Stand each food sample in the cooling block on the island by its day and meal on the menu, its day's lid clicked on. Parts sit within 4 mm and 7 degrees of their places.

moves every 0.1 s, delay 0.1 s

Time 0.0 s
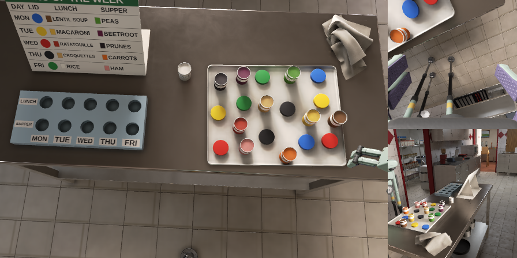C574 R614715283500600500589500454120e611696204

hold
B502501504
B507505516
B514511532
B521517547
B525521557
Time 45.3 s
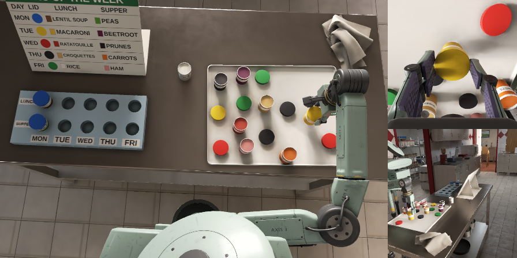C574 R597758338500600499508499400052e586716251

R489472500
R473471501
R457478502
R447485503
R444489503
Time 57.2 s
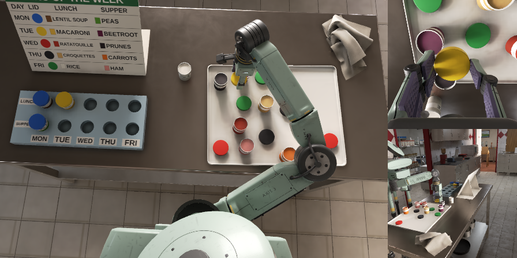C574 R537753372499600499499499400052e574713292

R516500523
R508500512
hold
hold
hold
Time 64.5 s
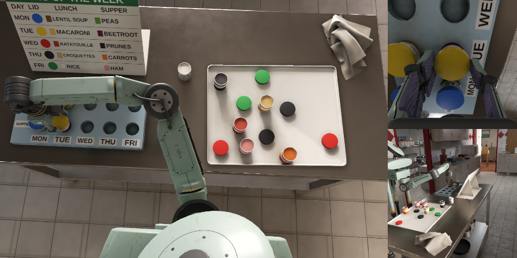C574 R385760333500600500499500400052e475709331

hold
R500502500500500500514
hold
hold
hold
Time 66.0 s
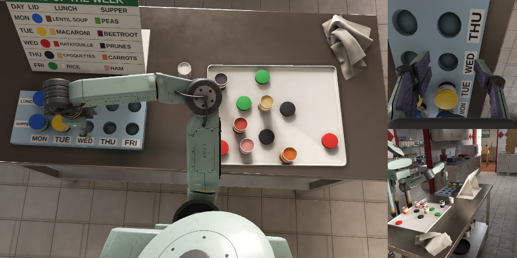C574 R421753328499600501499501400066e511704331

R557501493
R557500493
R558500493
R557500493
R556501493
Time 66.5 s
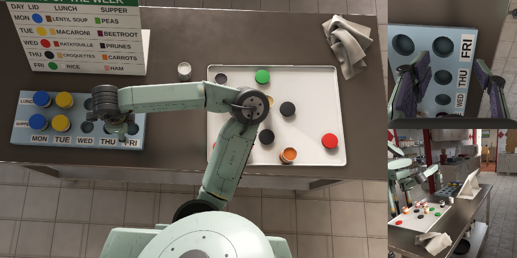C574 R448753324499600501499501400066e541707323

R557501493e552520475
R556501494e549519470
R556502494e550507457
R557503493e549504449
R558504493e546503442
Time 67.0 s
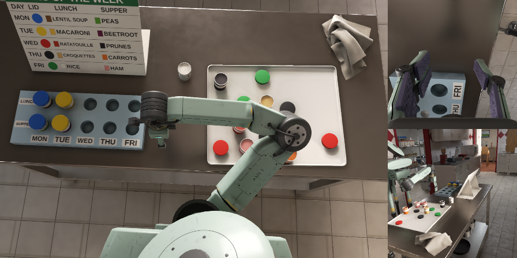C574 R481754319499600501499501400066e568714302

R555506493e540501437
R556509493e535503433
R555512493e528503431
R552518494e521503432
R547523495e515506440
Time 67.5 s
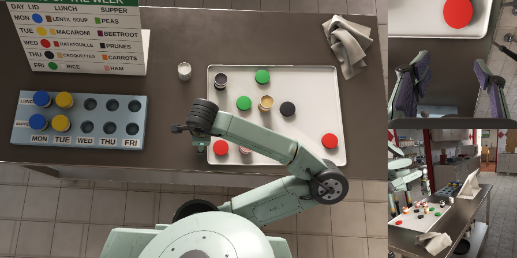C574 R508759315499600500499500400066e585717266

R532525496e509512462
R518524498
R506515499
hold
hold
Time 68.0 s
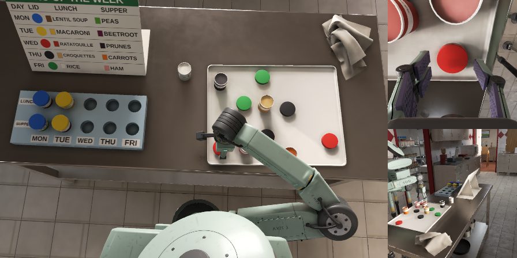C574 R519769314500600500499500400066e587722255

hold
R500507501
R500513501
R499513500
R499510500
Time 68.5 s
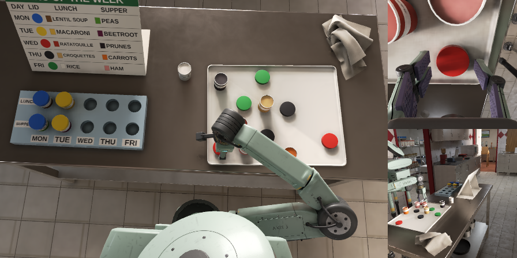C574 R519773314500600500499500400066e587723256

R500505500
hold
hold
R500500500500500500474
hold
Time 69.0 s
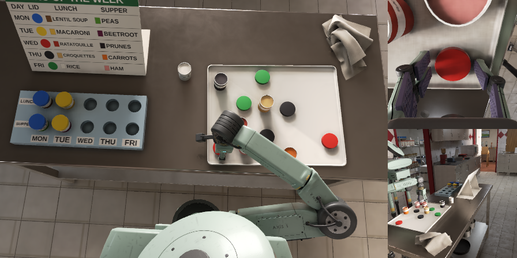C574 R519775314500600500499500400065e588724256

hold
hold
hold
hold
hold
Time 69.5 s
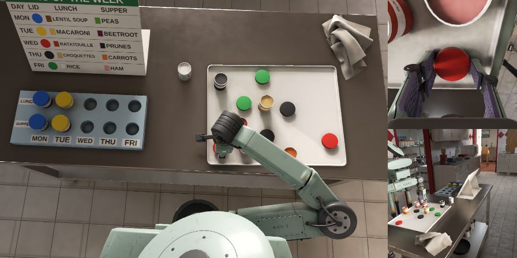C574 R519775314500600500499500400053e588724256

hold
hold
hold
R500488500
R500475500
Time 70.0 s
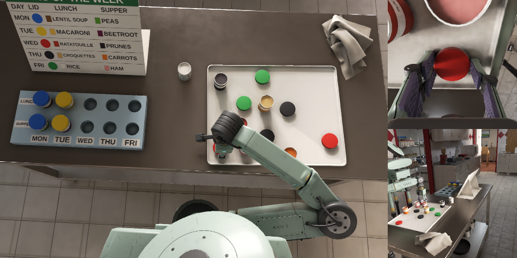C574 R519773314500600500499500400052e587723256

R503463503
R507458507
R515464516e494477497
R524473525e493475495
R529485530e496486499
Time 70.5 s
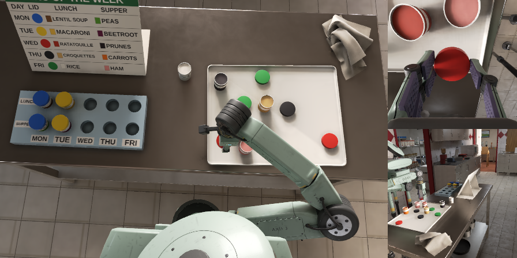C574 R526755320500600500499500400052e585713255

R529495530
R525500526
R518501518
R510500510
hold
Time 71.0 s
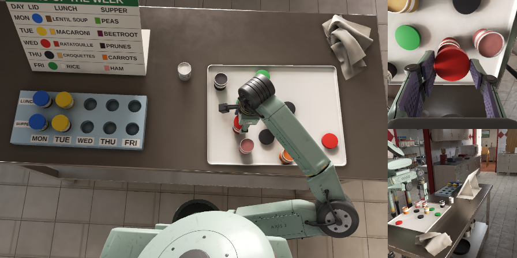C574 R537753331500600500499500400052e585713258

hold
hold
R497509499
R495517499
R496518500
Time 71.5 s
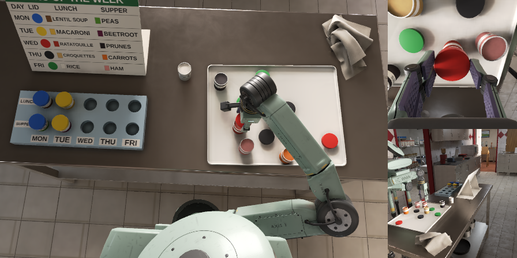C574 R536756331500600500499500400052e585715258

R498515500
R499513500
R500512500
R500511500
R500513499
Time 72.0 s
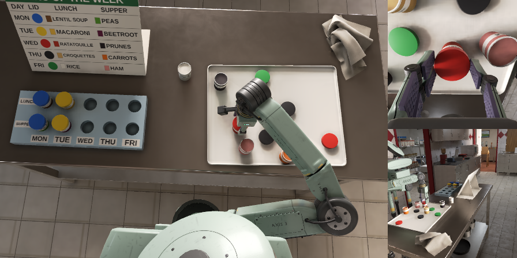C574 R535762331500600500499500400052e586717258

R500513500
R500511500
R500505500
R500498500
R500490500
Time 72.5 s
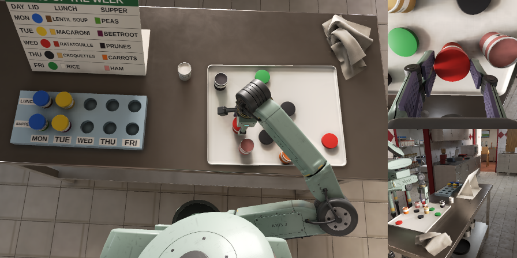C574 R536763331500600500499500400052e586718258

R500484500
R500488499
R500496500
hold
hold
